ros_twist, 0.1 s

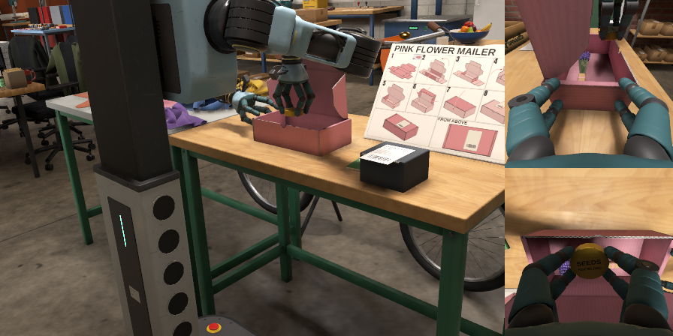R 414 -20 935, -2 -1 -100, -3 100 -1, 39, tips 19 -26 131, 19 29 131, -19 27 131, -19 -27 131. L 454 145 886, 5 -94 -33, -100 -5 0, 80, tips 20 49 131, 19 -48 131, -19 -48 132, -19 48 132. Base. Camera -612 -980 1282, 62 70 -35, 73 -68 -7

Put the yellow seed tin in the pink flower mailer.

right_twist: {linear: {x: 0.024, y: 0.077, z: -0.227}, angular: {x: 0.00, y: 0.00, z: 0.00}}
right_gripper: {position: 0.024}
right_thumb: {thumb_x: 0.000, thumb_y: 0.000, thumb_z: 0.000}
right_index: {index_x: 0.000, index_y: 0.000, index_z: 0.000}
right_middle: {middle_x: 0.000, middle_y: 0.000, middle_z: 0.000}
right_ring: {ring_x: 0.000, ring_y: 0.000, ring_z: 0.000}
left_twist: {linear: {x: 0.000, y: 0.004, z: -0.001}, angular: {x: 0.00, y: 0.00, z: 0.00}}
left_gripper: {position: 0.083}
left_thumb: {thumb_x: 0.000, thumb_y: 0.000, thumb_z: 0.000}
left_index: {index_x: 0.000, index_y: 0.000, index_z: 0.000}
left_middle: {middle_x: 0.000, middle_y: 0.000, middle_z: 0.000}
left_ring: {ring_x: 0.000, ring_y: 0.000, ring_z: 0.000}
cmd_vel: {linear: {x: 0.000, y: 0.000}, angular: {z: 0.00}}
